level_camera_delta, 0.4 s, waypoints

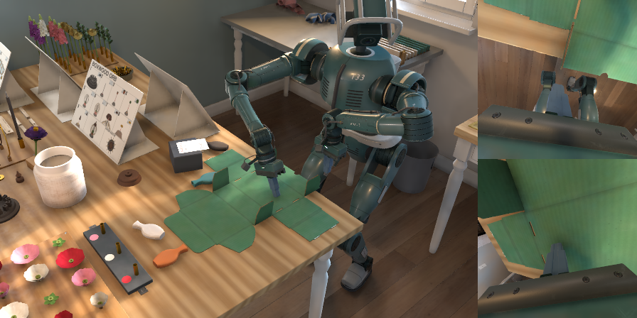R 132 1088 1344, 27 90 -33, -57 43 70, 0. L 318 1034 1414, 0 100 0, -64 0 77, 0. Base. Camera 1109, 0 57 82, 100 0 0

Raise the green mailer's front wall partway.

R500514500 L484500488 B500500500
